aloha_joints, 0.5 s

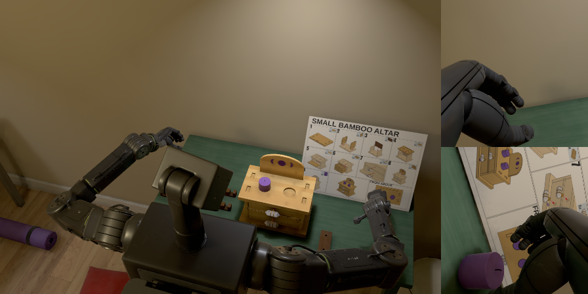R joints 49 54 -69 64 37 -22 10, 633 -460 65, 27 -40 -88, 93 34 13, 58, tips 12 4 104, 18 75 105, 3 74 105, -10 75 102, -23 76 91. L joints 26 60 -24 109 54 -42 54, 581 271 264, 32 -53 -78, -95 -21 -25, 22, tips 13 -22 105, 18 -56 106, 4 -56 106, -11 -57 102, -23 -59 92. Torso joints 777. Base. Camera -415 -268 1342, 66 25 -70, 30 -95 -6
[0.452, 1.048, -0.424, 1.896, 0.939, -0.730, 0.934, 0.27, 0.013, -0.022, 0.105, 0.018, -0.056, 0.106, 0.004, -0.056, 0.106, -0.011, -0.057, 0.102, -0.023, -0.059, 0.092, 0.854, 0.946, -1.211, 1.113, 0.646, -0.377, 0.173, 0.72, 0.012, 0.004, 0.104, 0.018, 0.075, 0.105, 0.003, 0.074, 0.105, -0.010, 0.075, 0.102, -0.023, 0.076, 0.091, 0.777, 0.000, 0.000, 0.000]

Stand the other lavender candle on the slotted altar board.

[0.453, 1.047, -0.425, 1.896, 0.940, -0.730, 0.934, 0.27, 0.013, -0.022, 0.105, 0.018, -0.057, 0.106, 0.004, -0.056, 0.106, -0.011, -0.056, 0.102, -0.023, -0.059, 0.092, 0.842, 0.927, -1.210, 1.077, 0.639, -0.353, 0.173, 0.73, 0.012, 0.003, 0.104, 0.018, 0.075, 0.105, 0.003, 0.075, 0.105, -0.010, 0.074, 0.102, -0.023, 0.076, 0.091, 0.777, 0.000, 0.000, 0.000]
